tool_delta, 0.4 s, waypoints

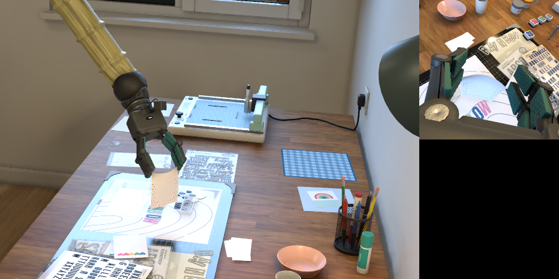R -76 626 1427, 43 63 -65, -85 6 -52, 72. Camera 1544, 2 36 93, 100 -5 0

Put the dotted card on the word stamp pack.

R461419459529500478499
